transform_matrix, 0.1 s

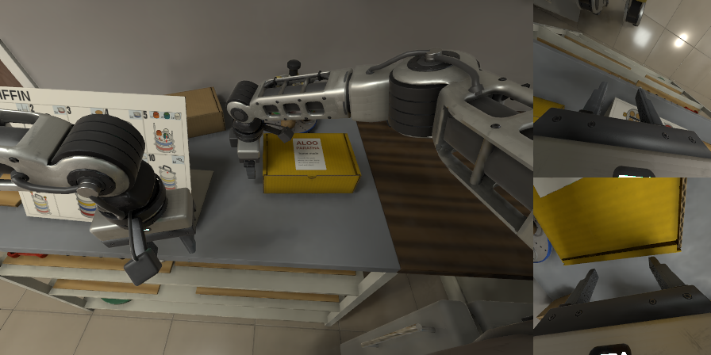R 564 -53 58, 23 -4 -97, -96 17 -24, 90. L 300 109 148, 0 0 -100, 0 100 0, 50. Base. Head -10 50. Camera 116 -14 515, 63 -11 -77, -17 -98 0
right matrix: -0.176 -0.957 0.232 0.564 -0.984 0.170 -0.043 -0.053 0.002 -0.236 -0.972 0.058; gripper: 0.090
left matrix: -1.000 0.001 0.001 0.300 0.001 1.000 0.000 0.109 -0.001 0.000 -1.000 0.148; gripper: 0.050
base: 0.000 0.000 0.000
head: -0.176 0.874

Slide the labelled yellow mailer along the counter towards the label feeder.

right matrix: -0.175 -0.957 0.234 0.564 -0.985 0.170 -0.041 -0.054 0.000 -0.237 -0.971 0.048
left matrix: -1.000 0.001 0.000 0.300 0.001 1.000 0.000 0.110 0.000 0.000 -1.000 0.147
